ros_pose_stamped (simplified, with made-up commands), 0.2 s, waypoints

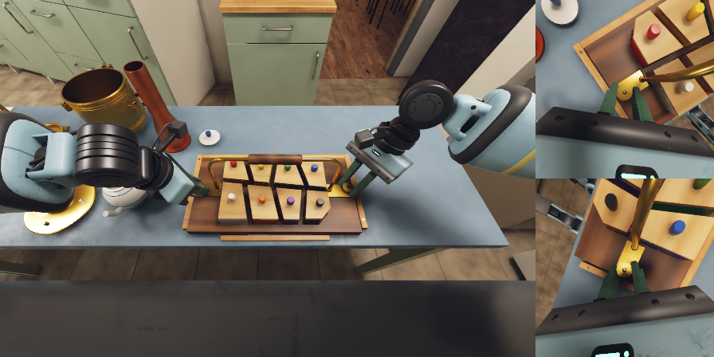R 445 -190 783, -24 34 -91, 82 58 0, 23. L 445 157 785, 30 -28 -91, -70 -71 -1, 24. Base. Head 0 58. Camera 211 0 1199, 52 0 -85, 0 -100 0
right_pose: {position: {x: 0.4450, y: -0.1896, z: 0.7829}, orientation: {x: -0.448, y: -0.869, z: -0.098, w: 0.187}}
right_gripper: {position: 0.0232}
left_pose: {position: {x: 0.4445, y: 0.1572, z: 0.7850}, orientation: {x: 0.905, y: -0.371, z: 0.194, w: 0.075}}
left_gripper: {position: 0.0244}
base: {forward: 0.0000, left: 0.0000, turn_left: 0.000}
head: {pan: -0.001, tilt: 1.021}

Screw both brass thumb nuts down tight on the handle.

right_pose: {position: {x: 0.4440, y: -0.1882, z: 0.7839}, orientation: {x: -0.632, y: -0.745, z: -0.136, w: 0.164}}
right_gripper: {position: 0.0002}
left_pose: {position: {x: 0.4448, y: 0.1575, z: 0.7840}, orientation: {x: 0.838, y: -0.505, z: 0.180, w: 0.102}}
left_gripper: {position: 0.0000}
base: {forward: 0.0001, left: 0.0000, turn_left: 0.000}
head: {pan: -0.002, tilt: 1.020}
